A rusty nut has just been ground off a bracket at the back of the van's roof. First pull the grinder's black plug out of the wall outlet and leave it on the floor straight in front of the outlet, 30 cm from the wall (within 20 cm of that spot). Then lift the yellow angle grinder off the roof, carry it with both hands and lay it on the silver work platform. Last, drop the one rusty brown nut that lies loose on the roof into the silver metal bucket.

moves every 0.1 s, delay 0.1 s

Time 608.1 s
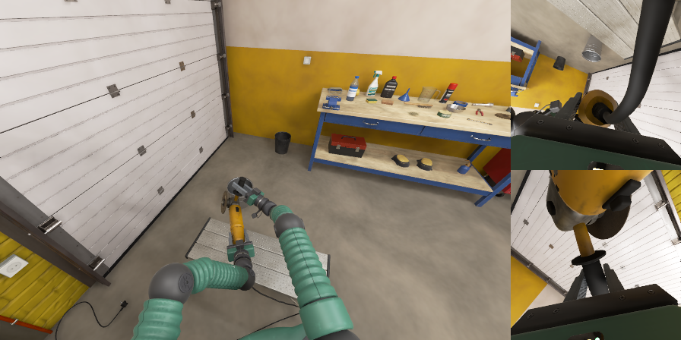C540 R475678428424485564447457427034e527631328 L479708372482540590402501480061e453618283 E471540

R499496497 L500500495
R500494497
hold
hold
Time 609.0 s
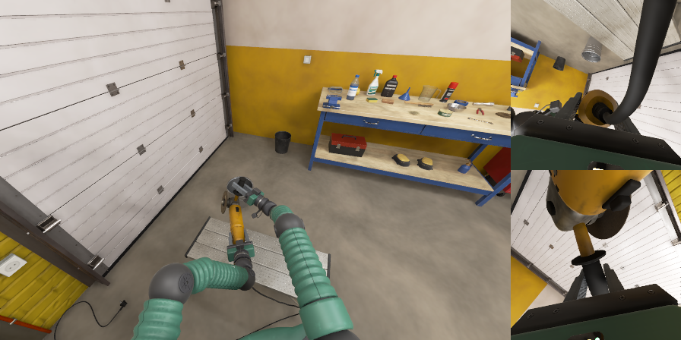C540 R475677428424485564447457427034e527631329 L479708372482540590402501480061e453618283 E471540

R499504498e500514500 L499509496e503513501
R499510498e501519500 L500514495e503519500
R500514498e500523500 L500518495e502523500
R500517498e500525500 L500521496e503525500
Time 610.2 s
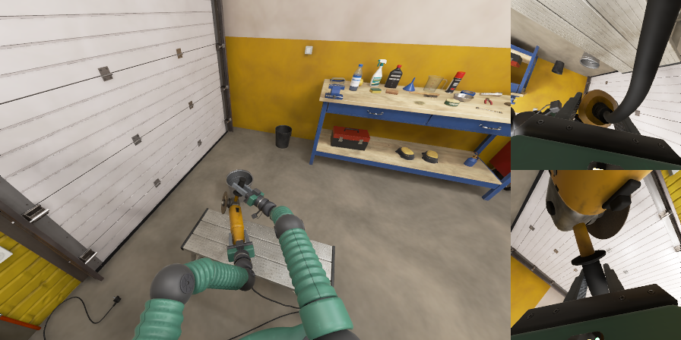C540 R475679428424485564447457427034e527634329 L479710372482539590402501480061e453621284 E471540

R499516498e500525500 L500520496e503524500
R500516498e500525500 L500520496e502525500
R500516499e500525500 L499520496e502525500
R499517499e500525500 L499521496e503525500
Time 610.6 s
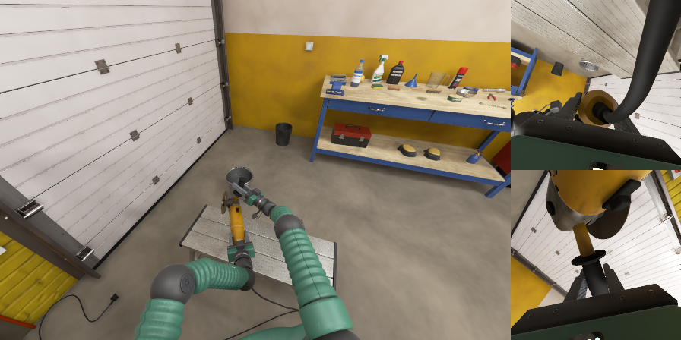C540 R475679428424485563447457427034e527634329 L479710372482539590402501480061e453621284 E471540

R499516498e500525500 L499520496e503524500
R499514498e500522500 L500518496e503523500
R499515498e500524500 L500519496e502524500
R499514499e500523500 L499518496e502523500
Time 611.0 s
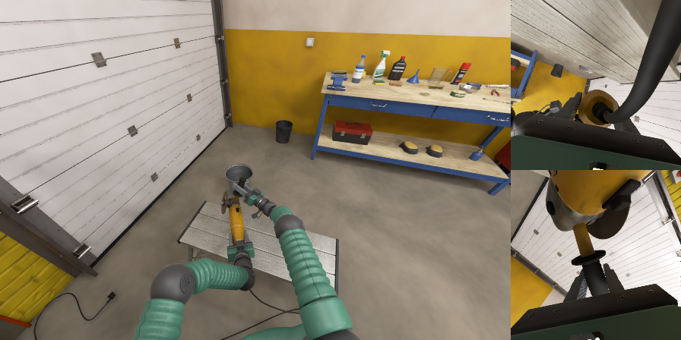C540 R475679428424485563447457427034e528634329 L479710372482539590402501480061e453620284 E471540

R500516499e500524500 L499520496e503524500
R500516499e500525500 L499520497e503524500
R499517498e500525500 L500521496e503525500
R499516499e500525500 L500520496e502525500
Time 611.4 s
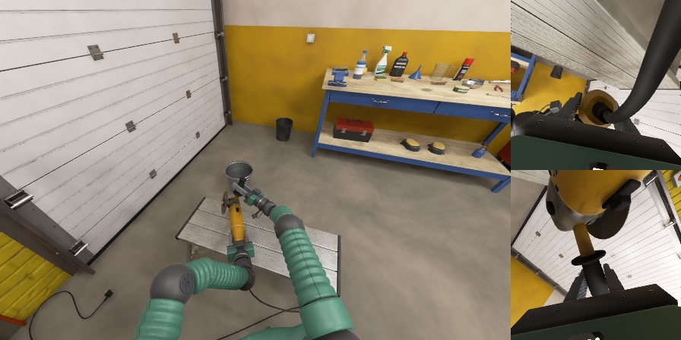C540 R475679429424485564447457427034e528633329 L479710373482539590402501480061e453619284 E471540

R499516499e500524500 L500520496e502524500
R500515499e500524500 L499519497e502524500
R499515499e499523500 L499519497e502523500
R499513499e499521500 L499517496e502522500
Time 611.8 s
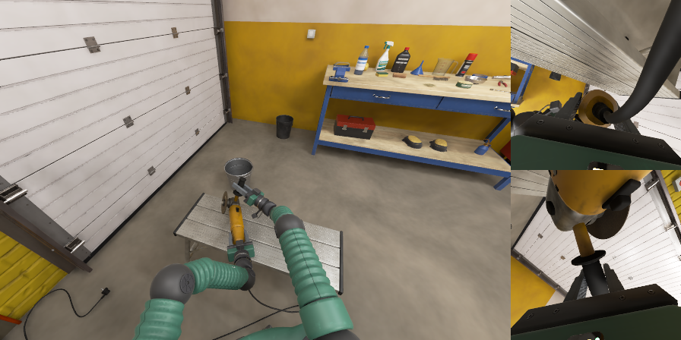C540 R475679429424485564447457427034e527633329 L479710373482539590402500480061e453620284 E471540

R499509498e499517500 L500514496e502519500
R500504499e500513500 L500509497e502514500
R499500499 L500504497
R499497499 L500501496
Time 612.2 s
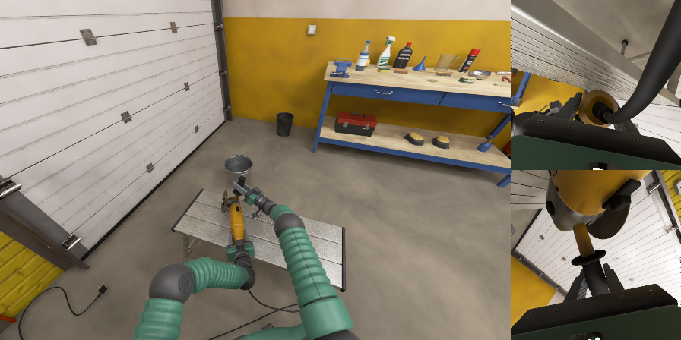C540 R475677429424485564447457427034e527631329 L479708373482539590402500480061e453618284 E471540

L500498496
hold
R500493499
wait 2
L500498496
R499496498 L500500496
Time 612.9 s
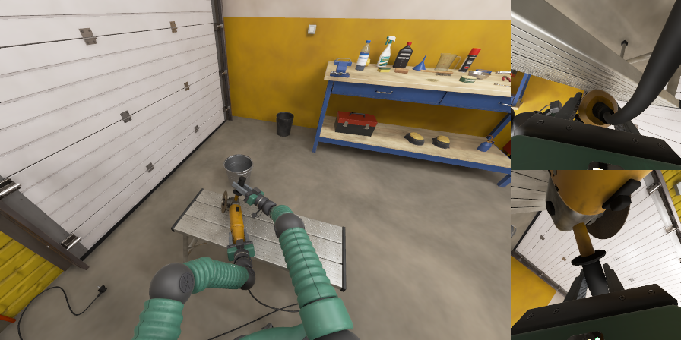C540 R475678429424485564447457427034e527631329 L479709373482540590402500480061e453618284 E471540

R500497499 L500502496
R500498499 L500502497
R500497499 L499502497
R499498498 L499502496
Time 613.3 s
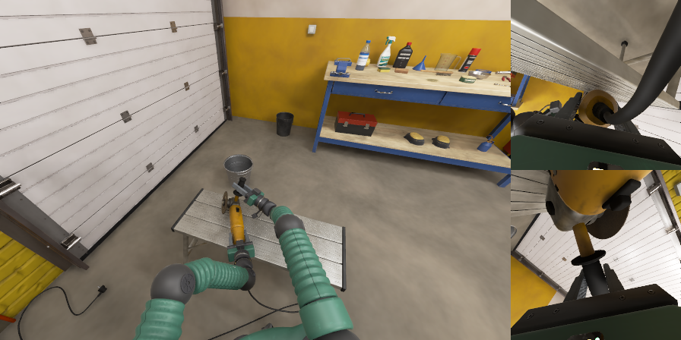C540 R475679429424485564447457427034e528633329 L479710373482539590402500480061e454620284 E471540

R499498499 L499502496
R499498499 L500502496
R500498499 L500502497
R500500499 L500503496
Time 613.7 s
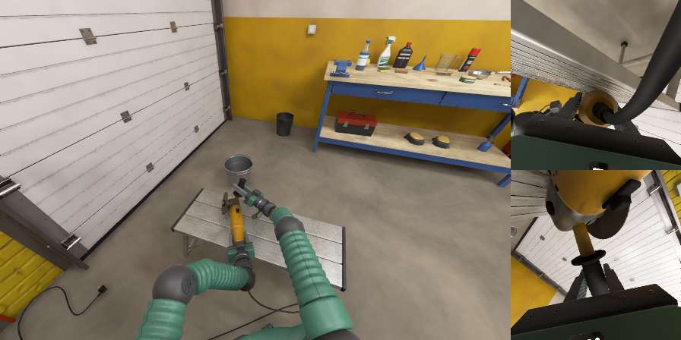C540 R475681429424485563447457426034e528636329 L479712373482539590402500480061e454622284 E471540

R499501499 L500503496
L500503496
R498501500
hold
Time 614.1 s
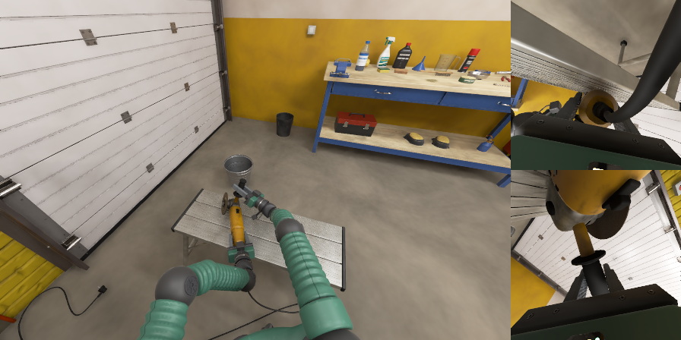C540 R475681429424483563448457426034e528638329 L479713374481538590402499480061e454623285 E471540

hold
R499496499500500500500 L500497499500500500500
hold
hold
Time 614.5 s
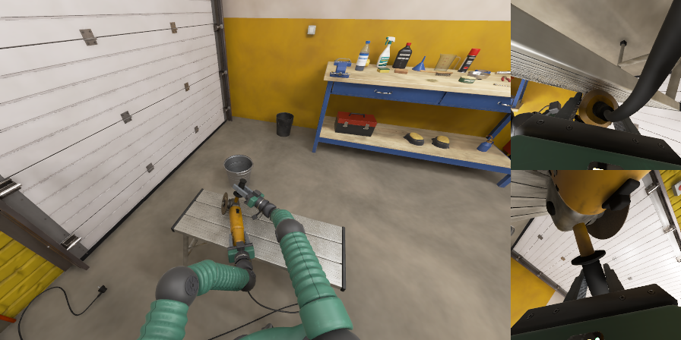C540 R475681429424483563448458426034e528638329 L479713374481539590402498480061e455623284 E471540

hold
hold
R500494498500500500500
hold
hold
